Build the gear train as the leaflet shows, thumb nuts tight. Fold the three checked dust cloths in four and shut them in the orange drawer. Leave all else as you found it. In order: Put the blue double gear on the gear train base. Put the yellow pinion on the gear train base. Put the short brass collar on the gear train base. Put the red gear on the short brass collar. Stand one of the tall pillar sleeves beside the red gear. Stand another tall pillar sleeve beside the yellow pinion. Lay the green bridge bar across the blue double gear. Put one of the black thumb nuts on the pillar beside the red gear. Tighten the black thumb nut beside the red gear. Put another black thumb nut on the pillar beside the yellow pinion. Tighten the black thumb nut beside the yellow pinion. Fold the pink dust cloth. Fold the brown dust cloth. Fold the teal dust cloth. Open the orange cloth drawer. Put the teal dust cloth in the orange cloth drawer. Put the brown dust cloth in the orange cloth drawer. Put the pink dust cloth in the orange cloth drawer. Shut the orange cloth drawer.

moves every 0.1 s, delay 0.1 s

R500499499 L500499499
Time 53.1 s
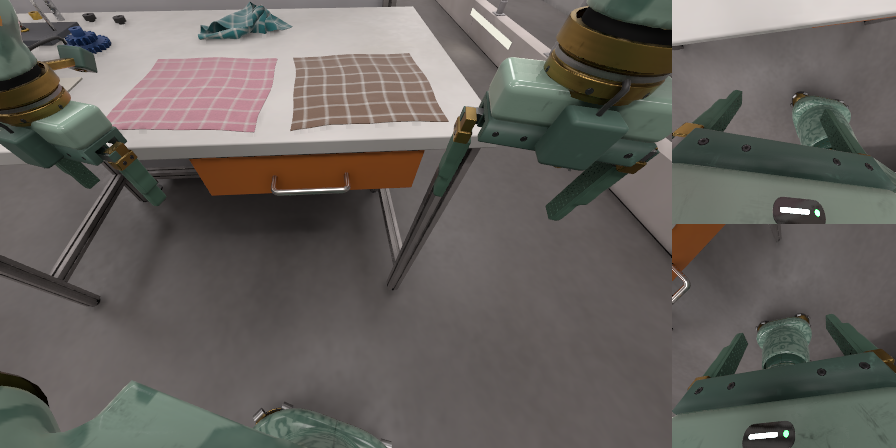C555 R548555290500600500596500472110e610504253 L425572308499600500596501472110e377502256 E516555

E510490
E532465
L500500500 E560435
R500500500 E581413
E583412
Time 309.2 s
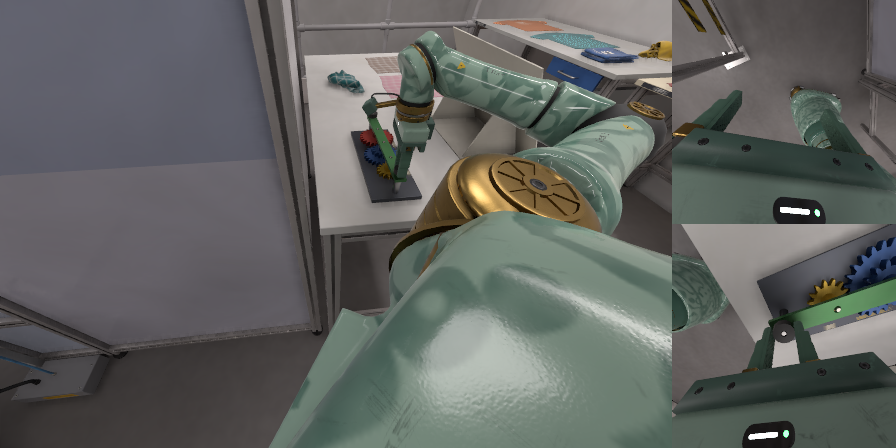C548 R541590367500600500519500598028e598548324 L391577175500600500547500588110e437491128 E438548

R500501499501541500500
R500501499501521500500
hold
R500501499500501500500
hold
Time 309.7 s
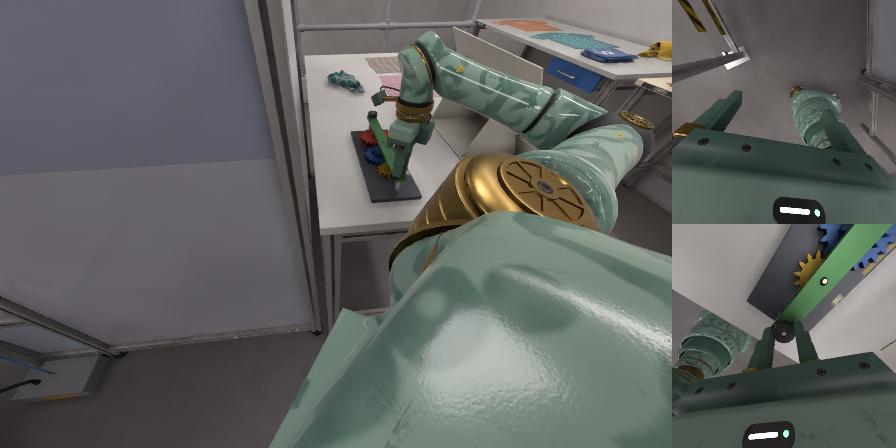C548 R541590367500600500553500585028e598550325 L391577175500600500547500588110e437491128 E438548

hold
R500501499500500500515
R500501499500500500514
hold
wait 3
R500499500500489500500e500501500
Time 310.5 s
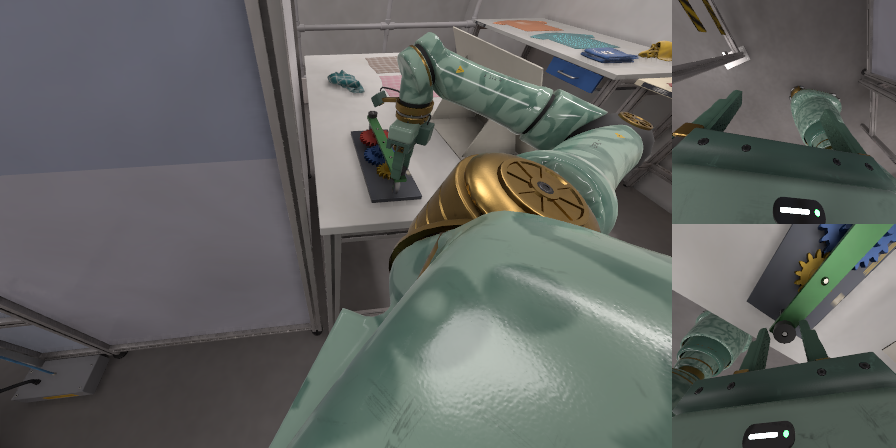C548 R541590367500600500553500585042e598550325 L391577175500600500547500588110e437491128 E438548

R500499500500469500500
R500500500500454500500
R500500499499449500500e502489499
R500499500499449500500
R500499500500449500500
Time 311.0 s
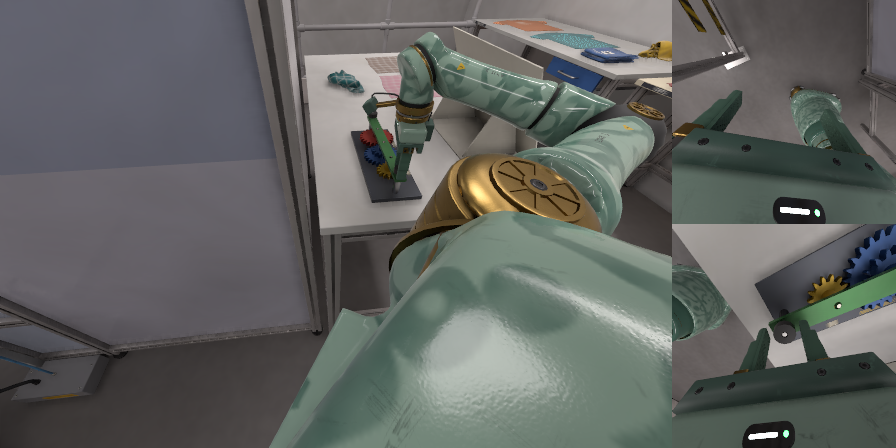C548 R541590367500600500490500600042e599545324 L391577175500600500547500588110e437491128 E438548

R501500500500449500500e502489498
R501500500499449500500
R500499500499449500500e501490499
R500499500500448500500
R500499500500448500500e501490498
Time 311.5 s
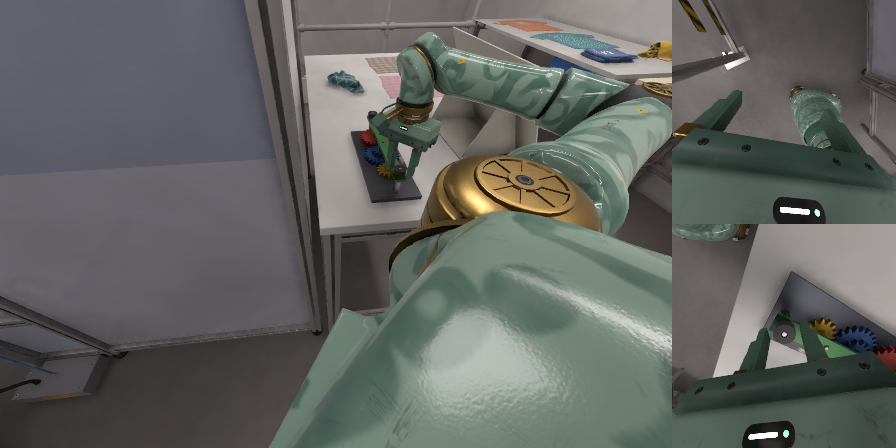C548 R541590367500600500414500552042e599539324 L391577175500600500547500588110e437491128 E438548

R501500500499449500500
R500500500499449500500e500490499
R500499500500449500500
R500499499500449500500e500492499
R501500499499449500500
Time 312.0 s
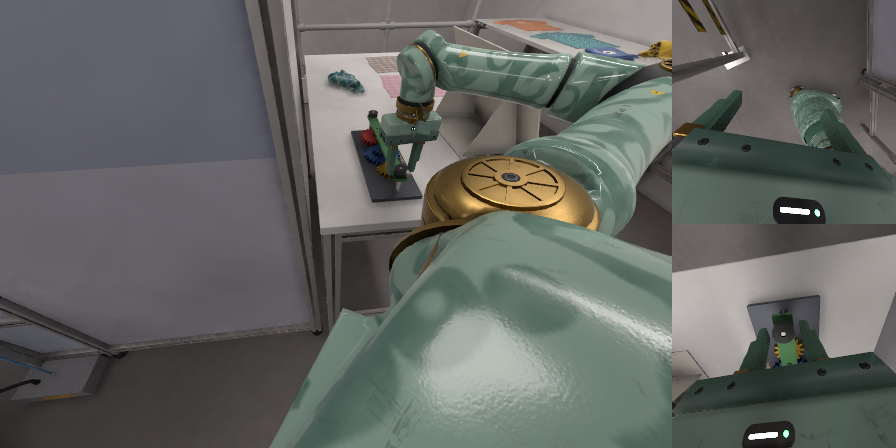C548 R541590367500600500408500462042e599533323 L392576175500600500547500588110e438491128 E438548

R501500500499448500500
R501500500499449500500e499492499
R500499500499449500500
R500499500500449500500
R500499500500448500500e500492499
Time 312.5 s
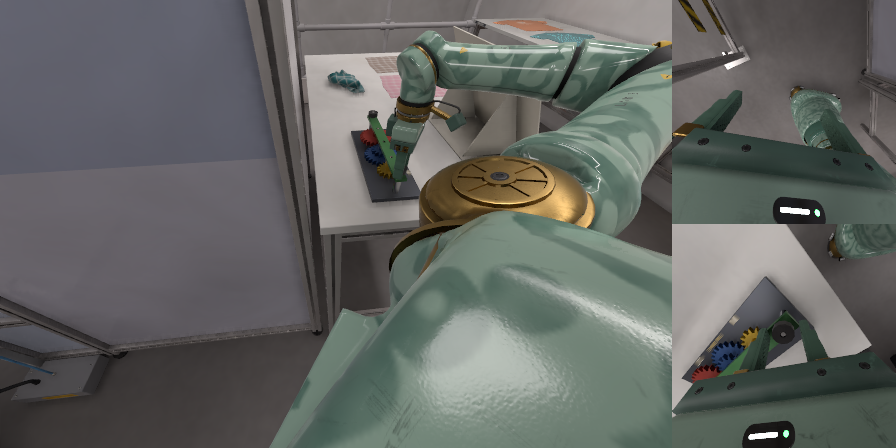C548 R541590367500600500476500403042e598528323 L391576175500600500547500588110e438491128 E438548

R500499500499448500500
R500500500499449500500e499494500
R500500500499449500500
R501500500499449500500
R501500500499449500500e499493499
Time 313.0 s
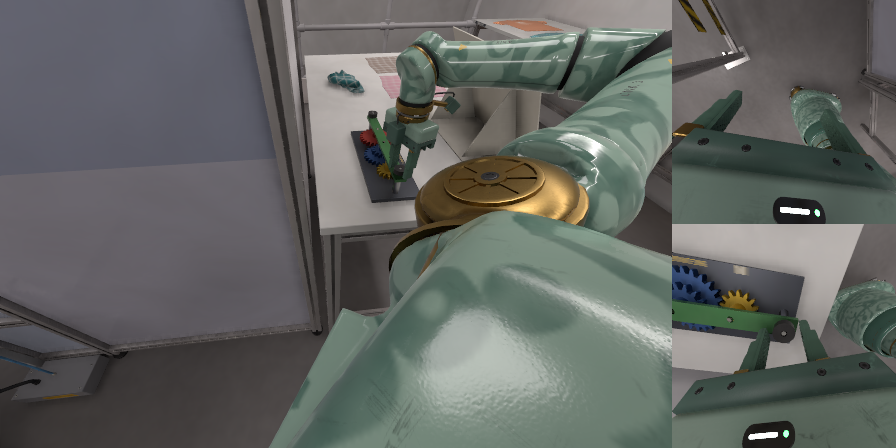C548 R541590367500600500564500423042e597524323 L391577175500600500547500588110e437491128 E438548

R500499500500449500500
R500499500500448500500e499495499
R500500499500459500500
R500500499499480500500
hold
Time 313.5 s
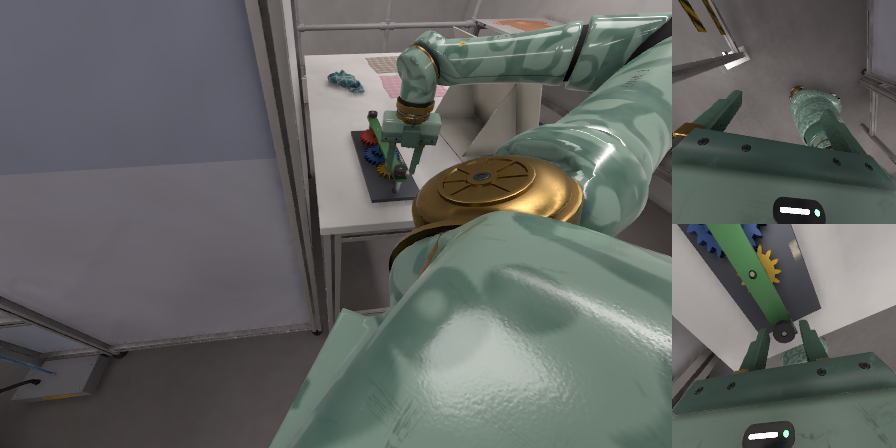C548 R541590367500600500600500495042e597521323 L391577175500600500547500588110e437491128 E438548

R501499500500500500500
hold
hold
R500500500
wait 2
R500500500500500500473
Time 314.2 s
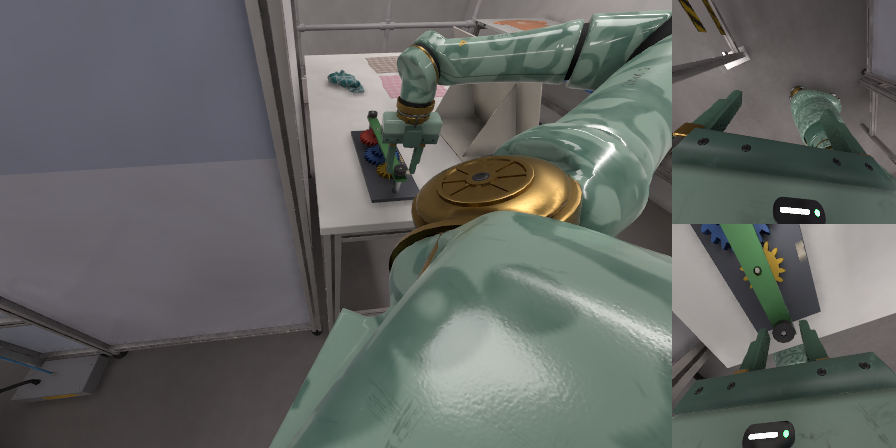C548 R541590367500600500600500496042e597521322 L391577175500600500547500588110e437491128 E438548

hold
hold
hold
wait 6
R500500500500511500500
R500501500500531500500
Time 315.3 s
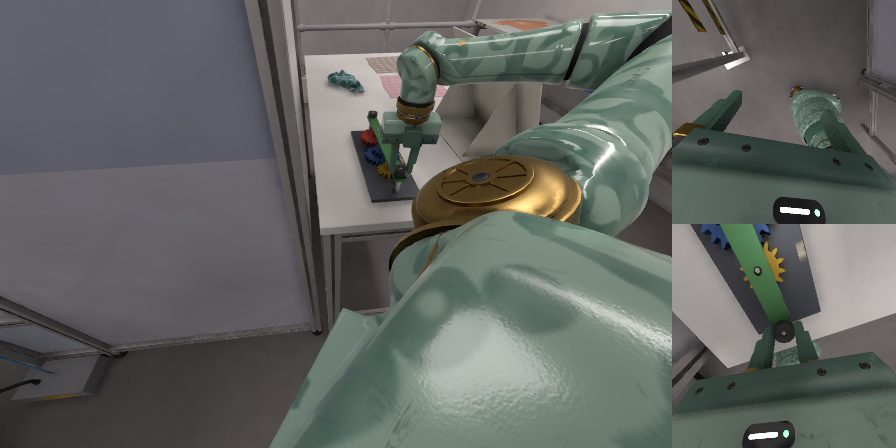C548 R541590367500600500600500494028e597521323 L391577175500600500547500588110e437491128 E438548

R500501500501546500500e502508501
R500501500501551500500
R500501500501551500500
R500501500501552500500e502509500
R500501500501552500500
